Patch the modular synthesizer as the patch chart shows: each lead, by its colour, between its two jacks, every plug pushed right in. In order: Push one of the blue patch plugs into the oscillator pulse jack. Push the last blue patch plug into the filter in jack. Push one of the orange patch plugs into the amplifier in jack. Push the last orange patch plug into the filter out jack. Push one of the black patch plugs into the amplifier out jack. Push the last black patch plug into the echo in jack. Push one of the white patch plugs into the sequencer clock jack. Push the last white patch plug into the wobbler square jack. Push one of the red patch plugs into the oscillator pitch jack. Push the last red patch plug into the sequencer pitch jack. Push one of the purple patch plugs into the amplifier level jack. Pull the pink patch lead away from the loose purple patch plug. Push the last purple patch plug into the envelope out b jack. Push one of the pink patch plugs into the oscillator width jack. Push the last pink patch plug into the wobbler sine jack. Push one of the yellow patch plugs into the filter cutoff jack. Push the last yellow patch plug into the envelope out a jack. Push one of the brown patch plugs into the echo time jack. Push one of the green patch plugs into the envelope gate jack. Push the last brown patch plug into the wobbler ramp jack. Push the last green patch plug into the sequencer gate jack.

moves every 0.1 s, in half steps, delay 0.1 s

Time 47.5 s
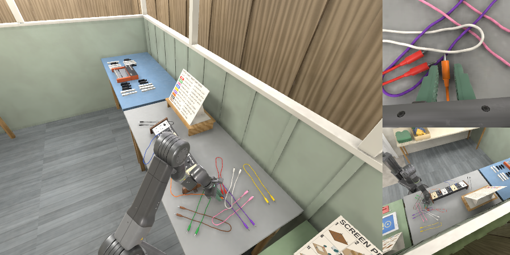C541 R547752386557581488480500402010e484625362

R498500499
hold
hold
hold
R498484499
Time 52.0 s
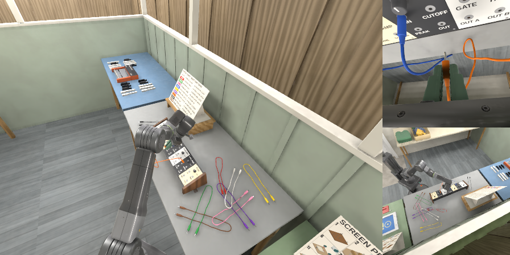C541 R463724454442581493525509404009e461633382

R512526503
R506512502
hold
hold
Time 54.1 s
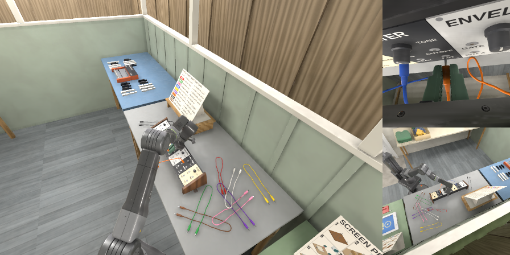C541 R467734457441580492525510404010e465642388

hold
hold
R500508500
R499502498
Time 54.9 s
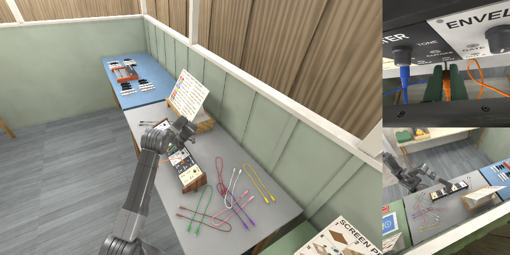C541 R467733457442581493525509404009e464640387

R493482494
R495486495
hold
R499496498
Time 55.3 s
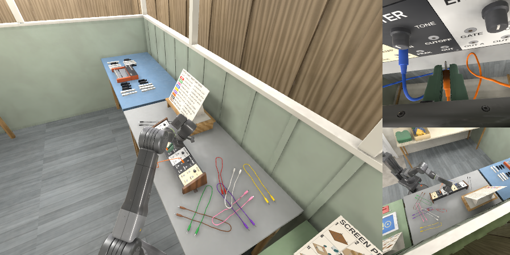C541 R466731456442581493525509404009e463638386

hold
hold
R497490497
R491478493
R488456490
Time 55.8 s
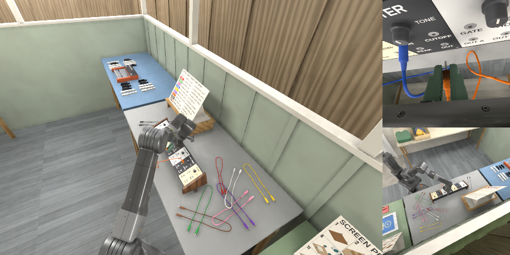C541 R465729456442581493525509404009e463638385

R488440492
R495432495
R501436498
R508454502
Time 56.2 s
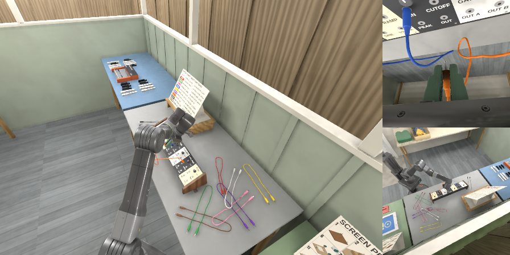C541 R463717455443582493525509404009e461632381

R513480506
R517516507
R517546507
R515560506
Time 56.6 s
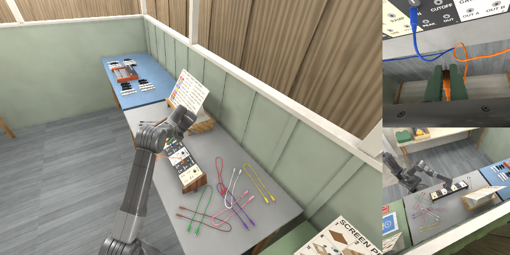C541 R466716456442581493525509404009e462632381

R511560505
R508550502
R506540502
R502524499
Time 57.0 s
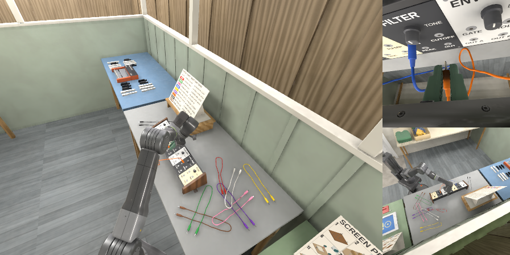C541 R469728458442581493525509404009e464639386

R499514498
R491508493
R484508489
R479508486
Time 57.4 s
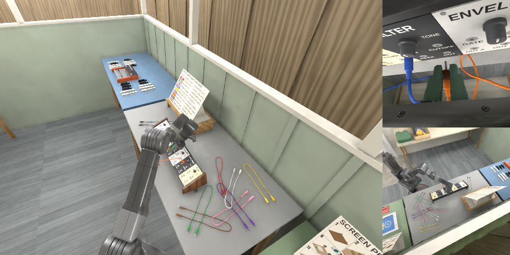C541 R467732457442581493525509404009e464640386

R479508486
R479508486
R480508488
R482506491
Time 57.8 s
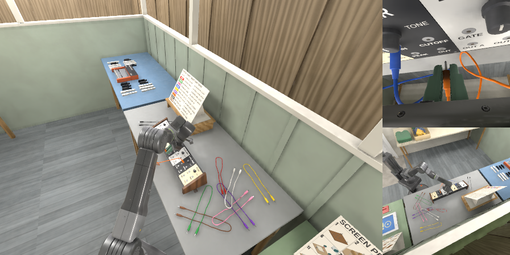C541 R463734454442581493525509404009e462638386

R486504492
R493496494
R502488499
R513484504
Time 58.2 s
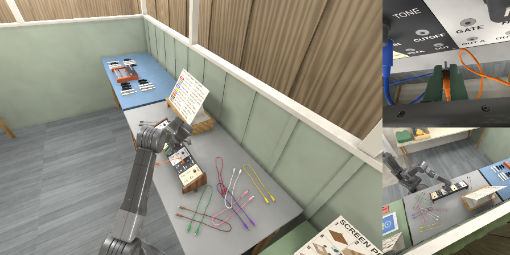C541 R461734453442581493525509404009e461637385

R520484510
R520488510
R515492506
R508496502
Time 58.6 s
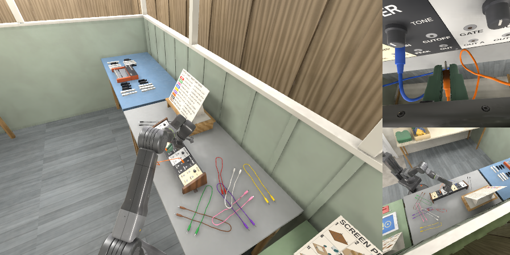C541 R465731456442581493525509404009e462638385

hold
R501498498
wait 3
R508500500502500494500
R514504502505502491500
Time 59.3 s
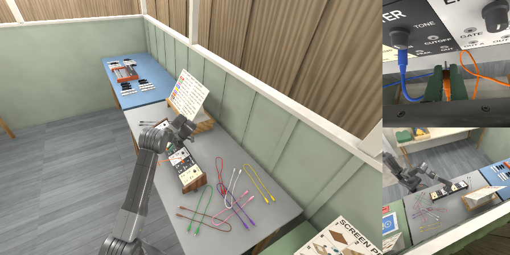C541 R465731456442581493525509404009e463638386

R512508501
R508512500501500498500
R504512501
R502510501
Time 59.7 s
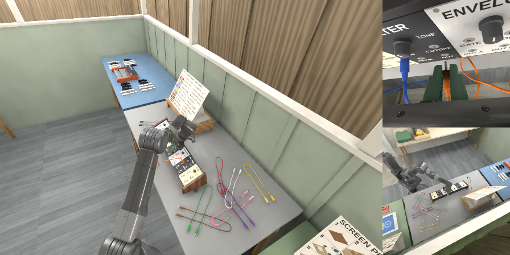C541 R468733457446584495525510404009e463639386

hold
hold
R501498498
hold
hold
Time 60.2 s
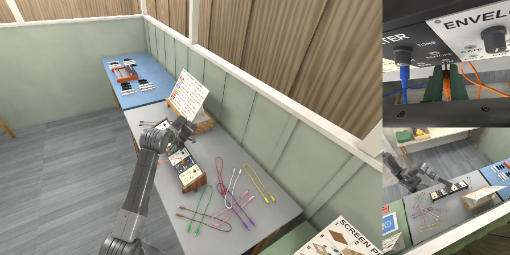C541 R468735457446584494525510404009e464640386

R501500498
R501502498
R502504501
R502504501
R501504498
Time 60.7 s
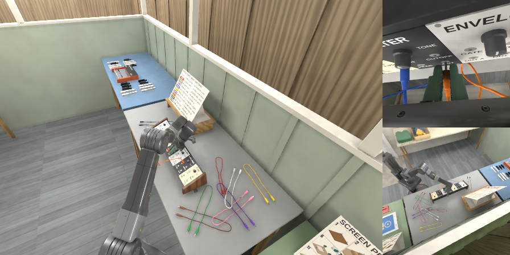C541 R469735457446584494525510404009e464640387

hold
R501502498
hold
R502504499
hold
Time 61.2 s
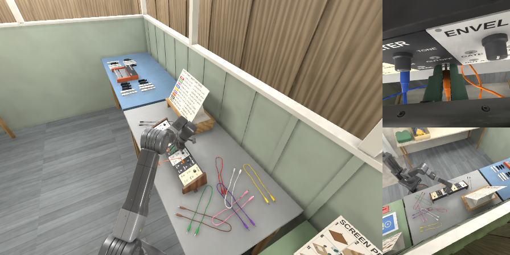C541 R469736457446584494525510404009e464641387

R501502498
hold
R501502498501500498500
R502504501
hold
R501504498
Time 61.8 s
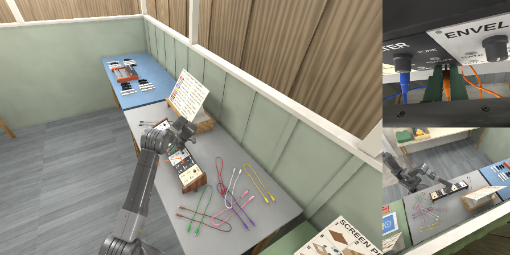C541 R469736457446584494525510404009e464641387

hold
R502506499500500500500
hold
R502508499500500500500
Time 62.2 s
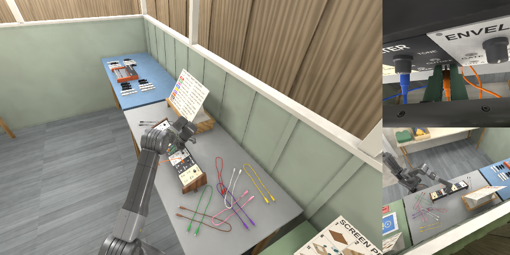C541 R469736457445583494525510404009e464641388

R502508499500500500500
R501506498
R500504500
hold
R502504499
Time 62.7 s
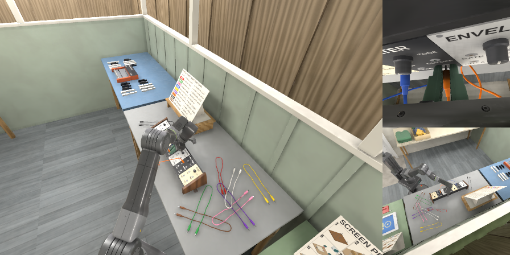C541 R469736457445583494525509404009e465642388

R503504497
R501504496
R499504496
R499504496498500499500
R499506496
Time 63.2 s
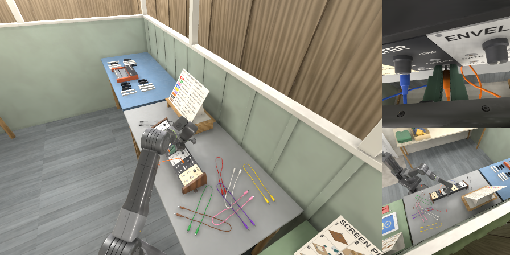C541 R469736457445583494525510404009e465641388

R497506497
hold
R496506499
hold
R498504501
hold
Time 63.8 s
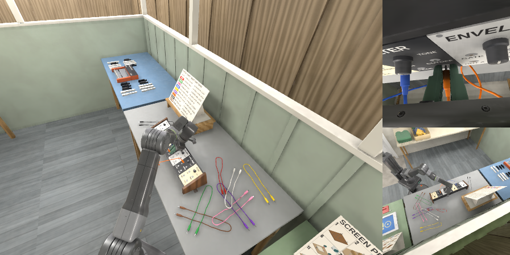C541 R469736457445583493525509404009e465642388

hold
R499504502
R502504501
hold
R502504499
R503504497
hold
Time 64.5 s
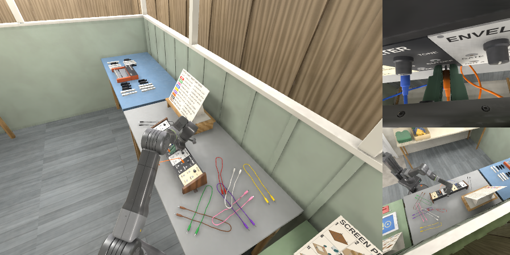C541 R469736457444583493526509404009e465642388

R502504494
R502504492
hold
R500506492
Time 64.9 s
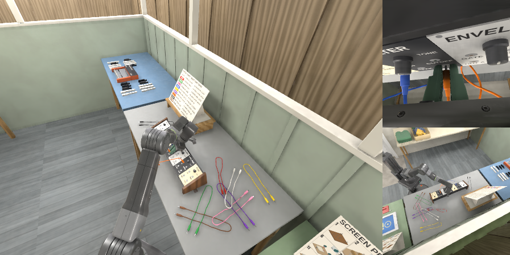C541 R469736457444583494525510404009e465642388

R499506489
hold
R496508491
R496508493498500499500
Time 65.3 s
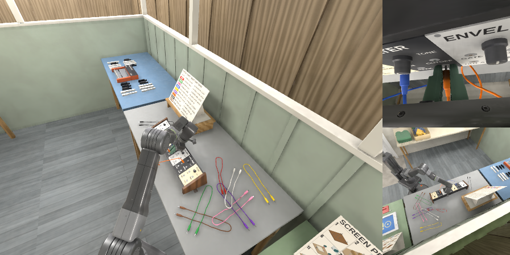C541 R469736457445583495525510404009e465641387

R501498498500500500500
hold
hold
hold
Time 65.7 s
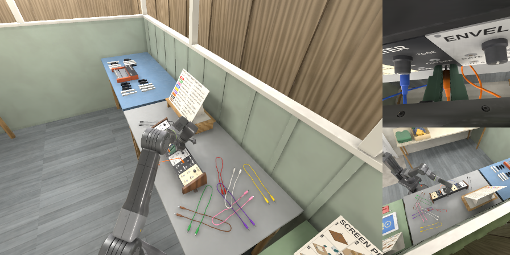C541 R469736457444583495525510404009e465641387

hold
R499498496500500500510
R499498496500500500507
hold
R501498498
hold
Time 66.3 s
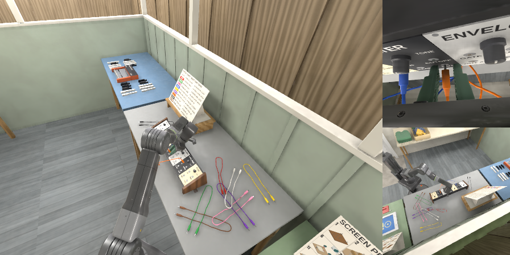C541 R469736457444583495525510404019e465641387

hold
hold
R497494497
R495488496
R495484496
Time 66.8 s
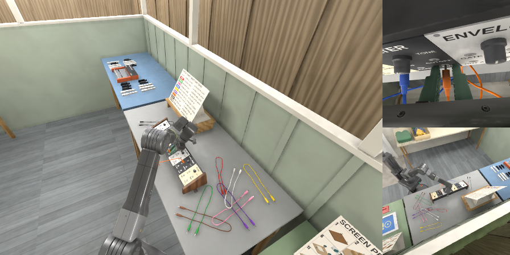C541 R469736457444583495525510404016e465641387

R495484495
R495490495
hold
hold
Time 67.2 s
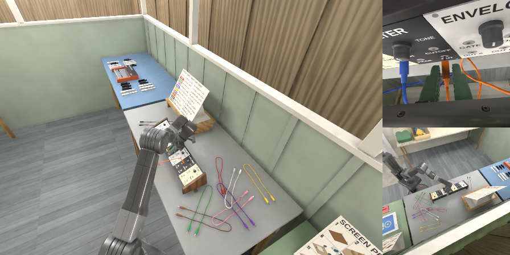C541 R468733456445583495525510404016e464639386

R501498498500500500484
hold
hold
hold
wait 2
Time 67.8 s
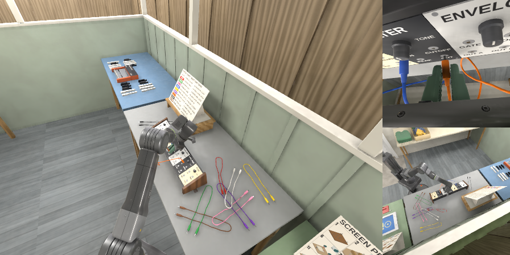C541 R468733456444583495525511404010e464639386

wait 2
R501500498
R502502499
R502506499
R504510499
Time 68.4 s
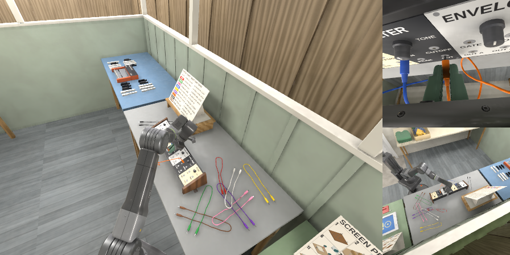C541 R468733457444583495525510404009e464639386

R504512501
R506516502
R506518502
R506518502
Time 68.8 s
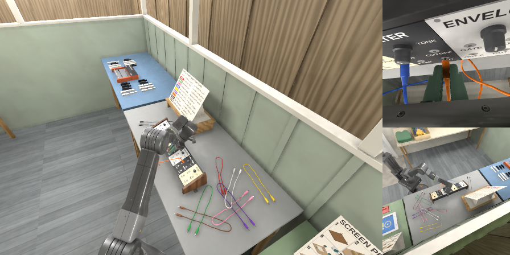C541 R468734457444582494525510404009e465641387

R504510499
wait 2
R502506499
R501502498501500496510
R501500498501500496509
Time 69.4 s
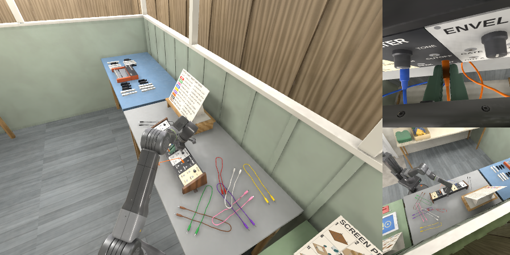C541 R468735457443582494525510404009e465641387

hold
hold
R501496498
R507486498
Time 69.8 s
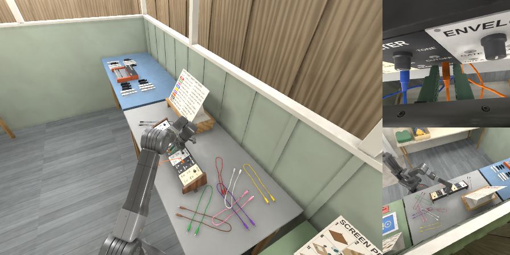C541 R469735457445583495525510404018e464640387

R515474498
R521460500
R525448499
R520432495
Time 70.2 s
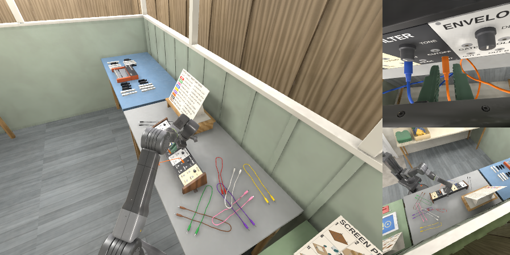C541 R472730457445583495525510404018e465639385

R508416492500500500508
R492406485
R479406479
R463418475
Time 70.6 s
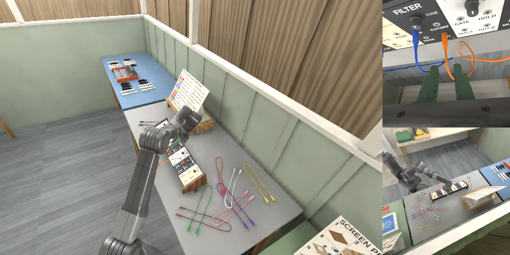C541 R474713456445583495525511404027e465632380

R452434472
R448450471
R451462474
R458470478
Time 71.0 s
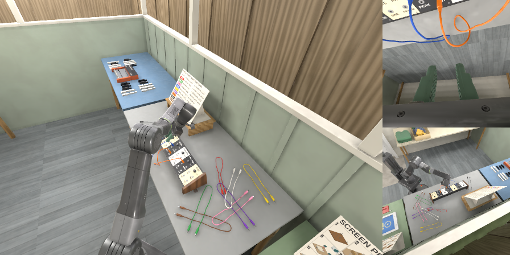C541 R464698450445583495525511404026e458622371

R466476482
R480488488
hold
hold
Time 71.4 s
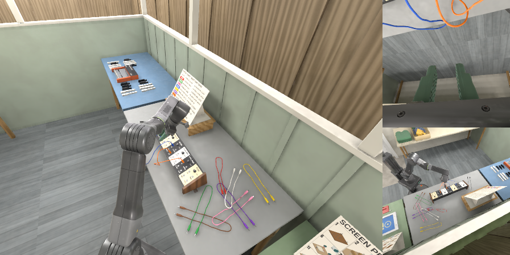C541 R457693447445583495525510404026e454617367

hold
hold
hold
B501502498
B503509491
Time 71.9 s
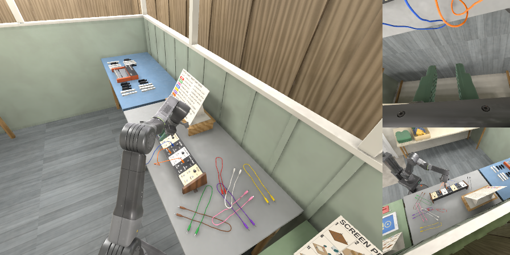C541 R457693447445583495525510404026e455618367

R498498499 B506518482
B509528472
B513536463
B516544456
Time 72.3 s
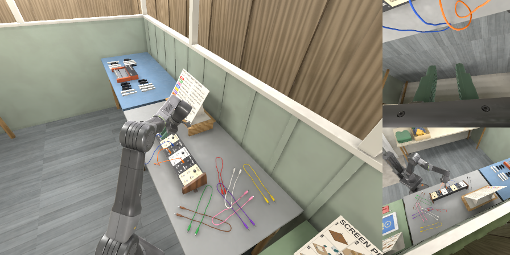C541 R460693451445583498518510402026e452618373

B519550449
B521555443
B522559439
B523561437
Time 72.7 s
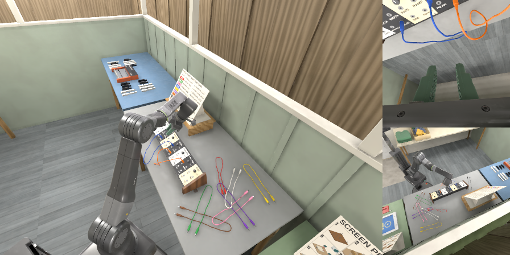C541 R468693461445583506505510401026e449618383

B524563436
B524563436
B524561437
B522557440
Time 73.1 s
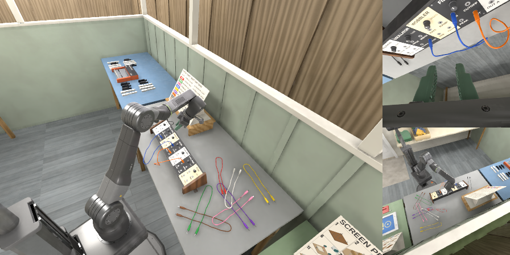C541 R481693472447583517485510402026e447618400

B520553445
B518548451
B515541458
B511533466
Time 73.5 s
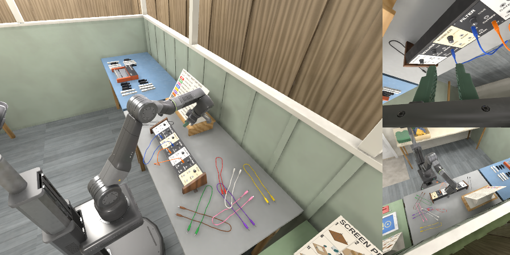C541 R494693480451583525469510406026e448618414

B508524475
B505515484
B502506493
hold
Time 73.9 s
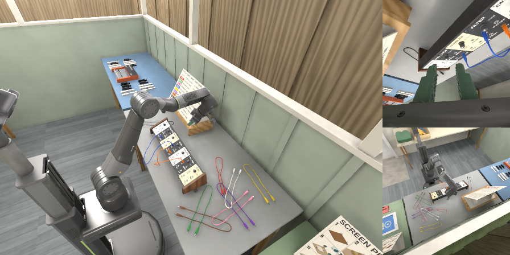C541 R500693483453583529461510408026e450617420

hold
R485498508495506505500
R472500519487514509500
R456500531479524515500
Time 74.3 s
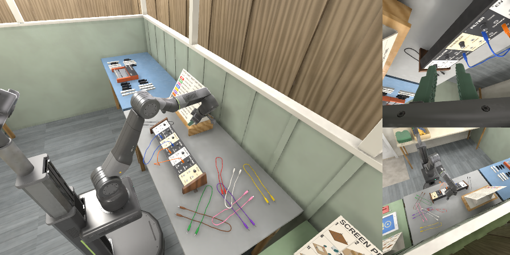C541 R499693483452583529459508409026e449618421

R444498538474530520500
R430496549467538522500
R420498556462544525500
R412498560458546525500
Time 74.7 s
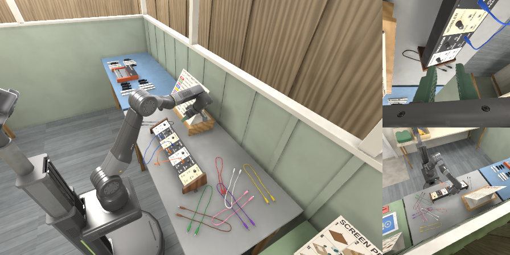C541 R488693492447581524440484421026e446618425

R410500560456548525500
R410504562456548523500
R412508560455550520500
R417512560453550520500
